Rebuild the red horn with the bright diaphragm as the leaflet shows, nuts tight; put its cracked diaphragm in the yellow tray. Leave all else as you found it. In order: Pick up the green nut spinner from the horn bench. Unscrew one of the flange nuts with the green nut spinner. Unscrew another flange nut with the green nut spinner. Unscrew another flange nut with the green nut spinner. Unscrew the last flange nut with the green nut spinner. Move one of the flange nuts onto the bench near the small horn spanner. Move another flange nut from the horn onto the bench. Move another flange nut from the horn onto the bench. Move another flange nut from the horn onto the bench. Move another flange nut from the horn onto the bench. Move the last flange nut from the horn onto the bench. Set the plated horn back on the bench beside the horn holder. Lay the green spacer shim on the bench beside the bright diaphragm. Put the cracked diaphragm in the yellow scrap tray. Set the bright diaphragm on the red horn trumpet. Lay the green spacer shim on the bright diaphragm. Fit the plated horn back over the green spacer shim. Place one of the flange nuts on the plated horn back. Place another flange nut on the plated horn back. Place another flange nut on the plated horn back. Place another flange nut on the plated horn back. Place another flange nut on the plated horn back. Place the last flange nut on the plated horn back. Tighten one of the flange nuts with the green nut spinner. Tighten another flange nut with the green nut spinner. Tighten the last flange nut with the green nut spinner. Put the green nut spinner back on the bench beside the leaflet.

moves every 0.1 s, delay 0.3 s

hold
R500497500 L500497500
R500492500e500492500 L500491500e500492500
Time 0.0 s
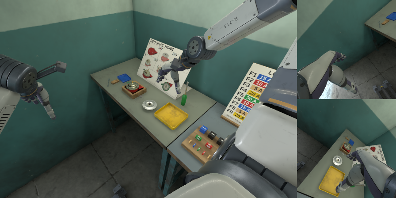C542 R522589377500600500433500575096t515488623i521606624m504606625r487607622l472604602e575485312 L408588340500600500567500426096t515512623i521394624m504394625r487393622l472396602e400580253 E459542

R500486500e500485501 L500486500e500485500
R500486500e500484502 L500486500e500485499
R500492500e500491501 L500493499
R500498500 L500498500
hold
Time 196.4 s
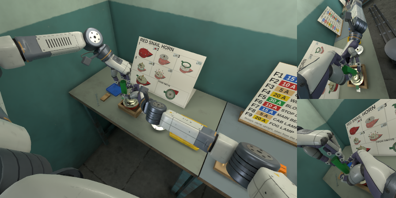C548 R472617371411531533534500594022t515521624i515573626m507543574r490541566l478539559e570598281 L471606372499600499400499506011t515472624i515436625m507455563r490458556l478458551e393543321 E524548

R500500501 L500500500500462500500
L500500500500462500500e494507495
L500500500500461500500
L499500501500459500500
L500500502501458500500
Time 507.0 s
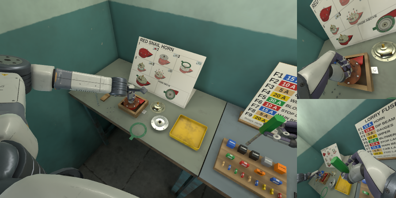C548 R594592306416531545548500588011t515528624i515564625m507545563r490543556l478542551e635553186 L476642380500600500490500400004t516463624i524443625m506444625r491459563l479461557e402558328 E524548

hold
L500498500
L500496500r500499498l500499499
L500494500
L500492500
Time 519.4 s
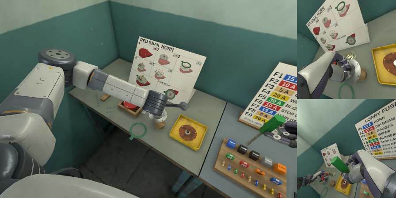C548 R594593306416531545548500588011t515529624i515565625m507545563r490543556l478542551e634553186 L511632352500600500491500400004t515463624i524444625m506445625r490457556l478459551e430561340 E524548

L459495533e461492483
L456499535500499500500e463492482
L457500534500499500500e468494482
L459501532e470497482
L464501529500499500500e478499485
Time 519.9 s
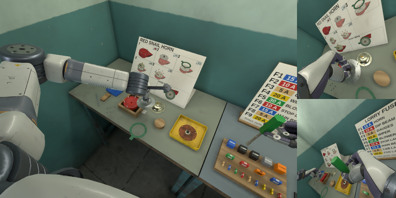C548 R594593306416531545548500588011t515529624i515565625m507545563r490543556l478542551e635554186 L494624366500600500493500400004t515463624i524444625m506445625r490457556l478459551e413554335 E524548

L474502521e486499490
L484502513
L494501505
L498500501
hold
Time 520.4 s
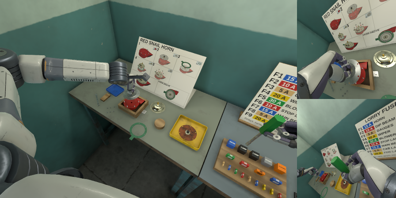C548 R594593306416531545548500588011t515529624i515565625m507545563r490543556l478542551e635553186 L477625380500600500494500400004t515463624i524444625m506445625r490457556l478459551e400552327 E524548

hold
L500504500501500501500
L501510499502501501500
L501517499503502502500
L501521498503502502500
L500522499
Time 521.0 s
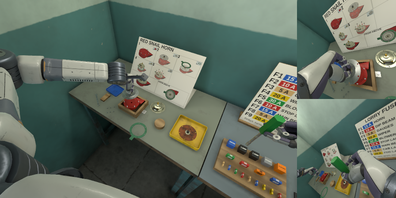C548 R594593306416531545548500588011t515529624i515565625m507545563r490543556l478542551e635553186 L475626380499600501494501400004t515463624i524444625m506445625r490457556l478459551e399552326 E524548

L500521499
L500517500
L500512500
L500507500
L500503500t499489497i500503499
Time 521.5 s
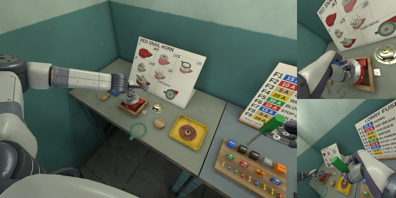C548 R594593306416531545548500588011t515529624i515565625m507545563r490543556l478542551e635553186 L476636380497600504492504400004t515463624i524444625m506445625r490457556l478459551e401557327 E524548

L500501500
hold
hold
L500500499500500501500
L500501499500499502500
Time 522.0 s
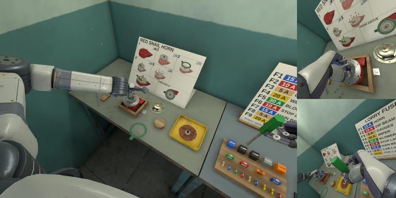C548 R594593306416531545548500588011t515529624i515565625m507545563r490543556l478542551e635553186 L476639380497600504492504400004t515463624i524444625m506444625r490457556l478459551e402558328 E524548

L500502499
L500503499
L500503500m499508496
L500504500
L500504500e503499502
L500504500
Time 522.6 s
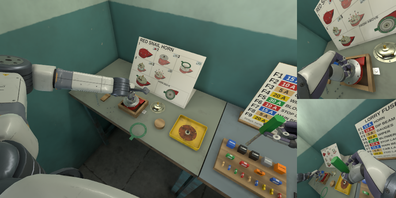C548 R594593306416531545548500588011t515529624i515565625m507545563r490543556l478542551e634553186 L475640380496600504493504400004t515463624i524444625m506444626r490457556l478459551e403559328 E524548

Rt502512497i502488497 L500503500
L500504500
L500503500
hold
hold
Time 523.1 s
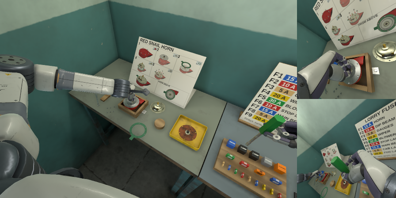C548 R594593306416531545548500588011t515529624i515565625m507545563r490543556l478542551e634553186 L476642380496600504493504400003t515462624i524444625m505444625r490457556l478459551e404559329 E524548

Lt500492497m500506497
Lt500497499i500501500m500502499
Lt500501500i500499500m500499500
Lt500503500i500497500m500497500
Lt500505500i500495500m500495500
Lt500511500i501488500m500489500r500502503l500501502
Lt500508500i500491500r500503504l500502505
Li499495500m501495500r500502506l500501504
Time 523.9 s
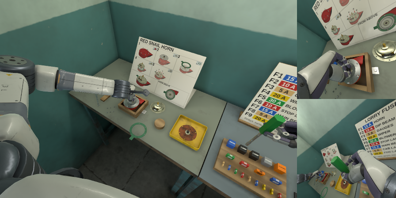C548 R594593306416531545548500588011t515529624i515565625m507545563r490543556l478542551e635553186 L476643380496600504493504400008t515465624i524442625m505442626r490457556l478459551e404559329 E524548

hold
Ll501500502
Lr500500502
Lr500500502
Lr500500502l500500502
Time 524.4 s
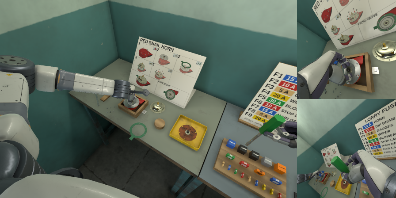C548 R594593306416531545548500588011t515529624i515565625m507545563r490543556l478542551e635553186 L476643380496600504493504400026t515474624i524433625m506433626r490460563l478460557e404559329 E524548

L500498500r500500502
L500494500l500500502
L500487500r500500501
L499481500
L499480500
L500483500
L500491500
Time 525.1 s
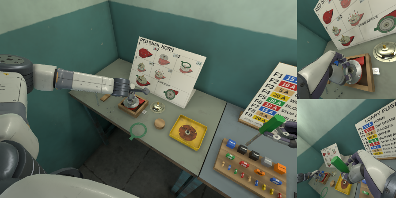C548 R594593306416531545548500588011t515529624i515565625m507545563r490543556l478542551e635553186 L476639380496600504492504400026t515474624i524433625m506433626r490460566l478461559e403558328 E524548

hold
hold
hold
Lt500504501i500494502m500504497
Lt500516502i498482503m499516486
Lt500529501i497470501m499521469
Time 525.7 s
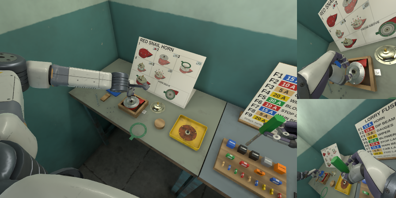C548 R594593306416531545548500588011t515529624i515565625m507545563r490543556l478542551e635553186 L475634380496600504493504400026t515474624i524433625m506433626r490460566l478461559e402556327 E524548

Lt500532498i493470497m500518459
Lt500523497i494480496m501507466
Li495492497m501502484
Lm500501494
Li499498499m500500497
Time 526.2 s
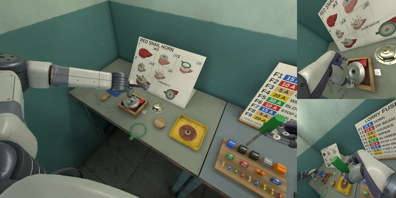C548 R594593306416531545548500588011t515529624i515565625m507545563r490543556l478542551e635553186 L475634380496600504493504400062t515505625i519399626m506456587r490460566l478461559e402556327 E524548

Lt500495501i499505501
L500497499500498500500t500485501i499512501
L500493497500497500500t501485500
L501490492500493500500t500488496i500506499
L501488486500490500500t500491490i500507490
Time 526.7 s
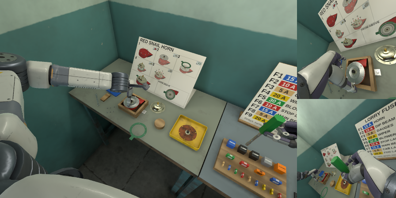C548 R594593306416531545548500588011t515529624i515565625m507545563r490543556l478542551e635553186 L475634380496600504493504400064t515508624i515402626m506456575r490460566l478461559e402556327 E524548

L502491477500487499500t500489484i500509486e504498503
L502495471500486499500t501491486i501510483e506499504
L502498467499485499500t501488492i502510490e508501505
L502499466499485500500t501490497i502510496
L501500465499485500500t500495499
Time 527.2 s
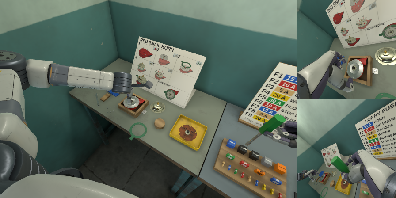C548 R594593306416531545548500588011t515529624i515565625m507545563r490543556l478542551e635553186 L476629372496600503509504400034t516487612i515419615m506456574r490460566l478461559e402555328 E524548

L502501464499485499500i500505500
L502501464499485499500i500504500
L502501465499485500500
L502501466500485500500t501497500e518508509
L502503468500485499500t501496500
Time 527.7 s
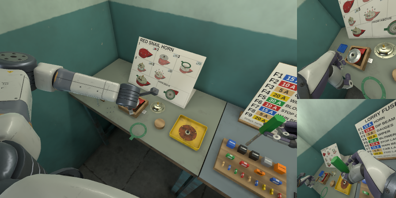C548 R594593306416531545548500588011t515529624i515565625m507545563r490543556l478542551e635553186 L477629354497600501535502406018t516477606i517431608m506456574r490460566l478461559e407558331 E524548

L501508473499485499500t500499500i500502499
L501514478499485500500t500498499i501505498m500500498r500500498l501500498
L501520484499485500500t500500499i500501500m500500499r500500501l501500500
L501524488500485499500t500497499i500502499m500500499r500500499l500500499
L500526490500485499500t500499501i499498501m500500501r500500501l500500501
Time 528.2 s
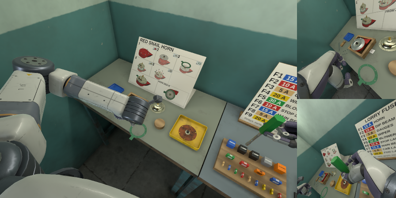C547 R594593306416531545548500588011t515529624i515565625m507545563r490543556l478542551e634553186 L478631338498600500559501419015t517475606i517434607m506456574r490460566l478461559e415563334 E524548

L500527490500485499500e512518499
L501525491500487499500i500498501
L500522493500490499500m500500501
L500516495500494500500
L500510498500497500500
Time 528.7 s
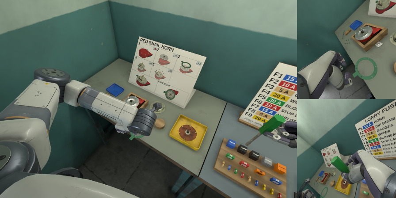C548 R594593306416531545548500588011t515529624i515565625m507545563r490543556l478542551e635553186 L478644332499600500578501438012t517473607i517434608m506457574r490460566l479461559e422574335 E524548

hold
L500501500
hold
hold
L500504500
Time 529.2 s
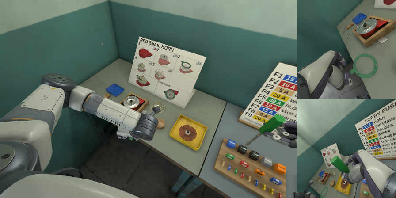C548 R594593306416531545548500588011t515529624i515565625m507545563r490543556l478542551e635553186 L478650330500600500583500444013t517473607i518433608m506457574r490460566l479461559e424579334 E524548

L500508499
L500514499
L500518499
L500518500
L500515500
L500510500
L500505500
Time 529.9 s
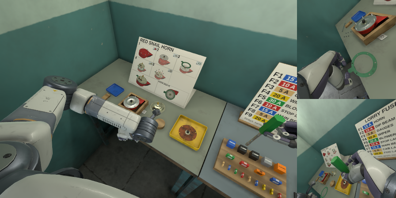C548 R594593306416531545548500588011t515529624i515565625m507545563r490543556l478542551e635553186 L478655330500600500583500444013t517473607i518433608m506457574r490460566l479461559e425581333 E524548

hold
L500501500
Le502497502
hold
hold
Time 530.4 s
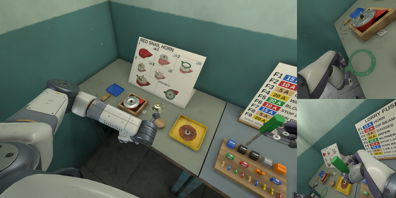C548 R594593306416531545548500588011t515529624i515565625m507545563r490543556l478542551e635553186 L478659330500600500583500444013t517473607i518433608m506457574r490460566l479461559e425583332 E524548

hold
Lt500495500i500505500
hold
Lt501496500i501505500
Lt501498500i501505500
Li501505500
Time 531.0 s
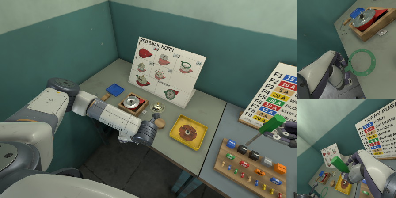C548 R594593306416531545548500588011t515529624i515565625m507545563r490543556l478542551e635553186 L478660330500600500583500444011t517472607i518434608m506457574r490460566l479461559e426583333 E524548

Lt500498500i500505500
Lt500501499i500501499
Lt500499498i500502498m500500499r500500499
Lt500497497i500503497m500500497r500500497l500500498
hold
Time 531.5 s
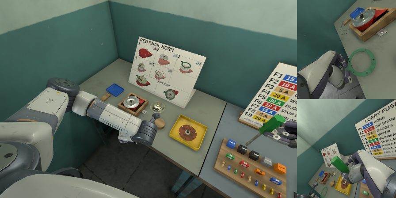C548 R594593306416531545548500588011t515529624i515565625m507545563r490543556l478542551e635553186 L478660330500600500583500444004t518468607i519441609m506457574r490460566l479461559e426583333 E524548

Lt500497499i501504499m500500497r500500497l501500497
Lm500500497r500500497
Li501505498m500500497l501499498
Lm500500497r500499498l500499498
hold
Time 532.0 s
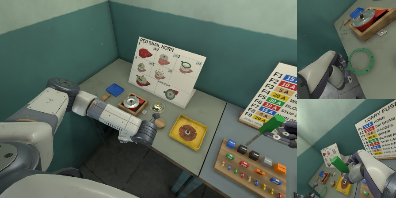C548 R594593306416531545548500588011t515529624i515565625m507545563r490543556l478542551e635553186 L478660330500600500583500444003t518467606i518441608m506457571r490460563l479461557e426583333 E524548

hold
L500498500
L500496500
L500494500m500499499r500499499l500500499
L500494500
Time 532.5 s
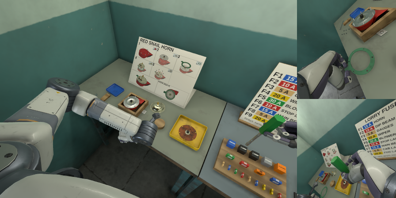C548 R594593306416531545548500588011t515529624i515565625m507545563r490543556l478542551e635553186 L478660330500600500583500444003t518467607i518442608m506457567r490459560l479459555e426583333 E524548

L500493500
L500491500500501500500
L500490501500502500500
L499489502500504500500
L498482505500510500500
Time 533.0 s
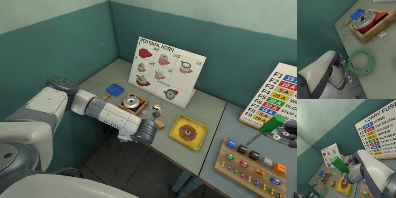C548 R594593306416531545548500588011t515529624i515565625m507545563r490543556l478542551e635553186 L479657330500600500583500444004t518467607i518442608m506456566r490458559l478459554e425581333 E524548

L497473509501517500500
L496465513501523499500e478468502
L496460516501527499500
L495462520500530499500
L493468525500530499500
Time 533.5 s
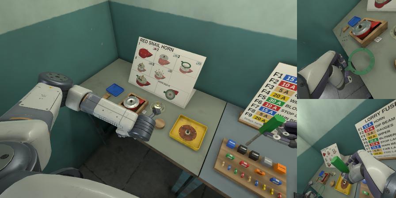C548 R594593306416531545548500588011t515529624i515565625m507545563r490543556l478542551e634553186 L478648332500600500574500433004t518467607i518442608m506456566r490458559l478460554e421576334 E524548

L490478535501530499500
L488488544501530498500
L486495551500531498500
L485499555500531499500e469485474
L485500556500530499500
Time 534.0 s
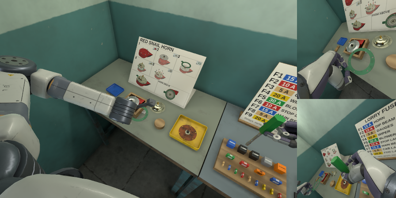C547 R594593306416531545548500588011t515529624i515565625m507545563r490543556l478542551e634553186 L475631345502600501532500405004t518467607i518442608m506456566r490458559l478460554e402559328 E524548

L485501556500530498500
L486501553500528498500
L487501548500525498500
L491502535500518498500
L495502522501511499500
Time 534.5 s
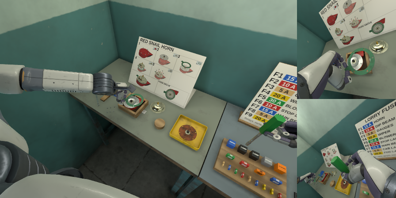C548 R594593306416531545548500588011t515529624i515565625m507545563r490543556l478542551e635553186 L468630371504600498478499402004t518467607i518442608m506456566r490458559l478460554e388552316 E524548

L498501510501505500500
L499500503
hold
hold
hold
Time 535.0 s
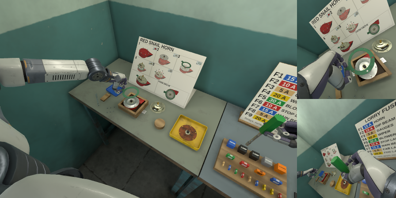C548 R594593306416531545548500588011t515529624i515565625m507545563r490543556l478542551e635553186 L463630387505600497451500413004t518467607i518442608m506456566r490458559l478460554e390551318 E524548

hold
L500501500501502501500
L500502500503504503500
L500506501504505505500
L501510501504506505500
L501515501503504504500e506500506
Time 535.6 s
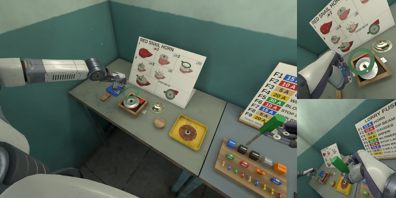C548 R594593306416531545548500588011t515529624i515565625m507545563r490543556l478542551e635553186 L463630387505600498451500413004t518467607i518442608m506456566r490458559l478460554e390551318 E524548

L500518500501502502500
L500519500
L500519500
L500515500
L500511500t499497498
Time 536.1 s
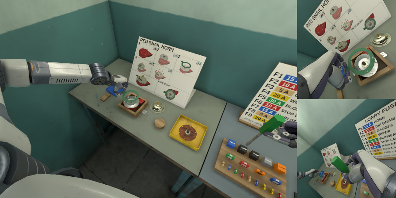C548 R594593306416531545548500588011t515529624i515565625m507545563r490543556l478542551e634553186 L463637388498600503444501417004t518467607i518442608m506456566r490458559l478460554e392552320 E524548

L500507500501500500500
L500504500
hold
hold
hold
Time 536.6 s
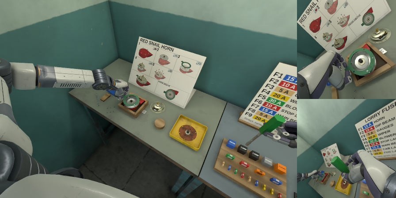C548 R594593306416531545548500588011t515529624i515565625m507545563r490543556l478542551e635553186 L463644388498600503444501417004t518467607i518441608m506456566r490458559l478460554e394554322 E524548

L500501500
L500501500500499499500
L500502500
L499502500
L499503500
L500503500
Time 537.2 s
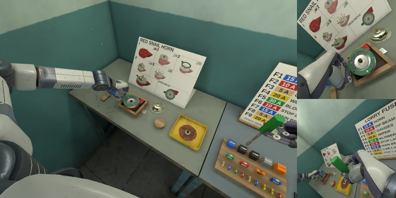C548 R594593306416531545548500588011t515529624i515565625m507545563r490543556l478542551e635553186 L463644388499600503445502417004t518467607i518441608m506456566r490458559l478460554e394555322 E524548

L500504500
L500504500
L500504500
L500504500
L500504500
